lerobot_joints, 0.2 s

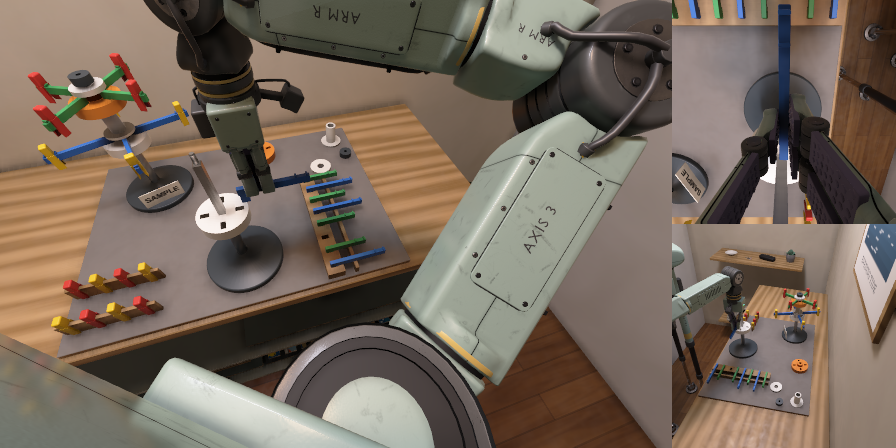R joints 27 117 -65 120 -54 96 156, 481 242 227, 0 -1 -100, -82 -58 0, 7. Torso joints 598. Base. Camera 225 24 538, 56 19 -81, 33 -95 0
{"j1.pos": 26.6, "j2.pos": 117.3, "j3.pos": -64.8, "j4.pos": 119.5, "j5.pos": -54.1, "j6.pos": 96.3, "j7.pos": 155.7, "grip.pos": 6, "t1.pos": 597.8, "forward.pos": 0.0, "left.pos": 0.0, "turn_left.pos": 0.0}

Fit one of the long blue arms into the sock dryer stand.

{"j1.pos": 24.6, "j2.pos": 117.7, "j3.pos": -66.3, "j4.pos": 119.9, "j5.pos": -54.5, "j6.pos": 94.3, "j7.pos": 157.3, "grip.pos": 0, "t1.pos": 597.9, "forward.pos": 0.1, "left.pos": 0.1, "turn_left.pos": 0.0}
